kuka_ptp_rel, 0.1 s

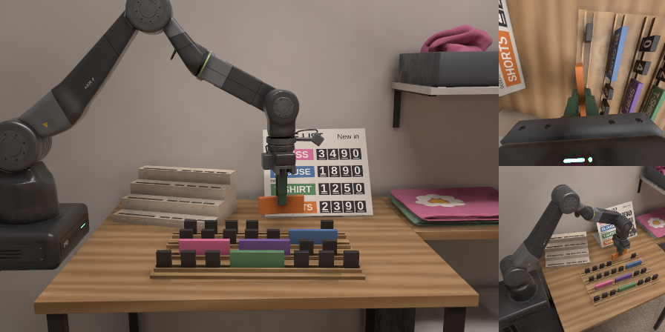R joints -5 53 65 0 61 -2, 675 -16 902, 1 0 -100, 10 -99 0, 11. Torso joints 465. Base. Camera 572 -1167 1225, 2 98 -20, 100 -3 -1

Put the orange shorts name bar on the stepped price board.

PTP_REL {A1 -0.68, A2 -2.19, A3 3.24, A4 0.11, A5 -1.05, A6 -6.30}
GRIP(0.2)
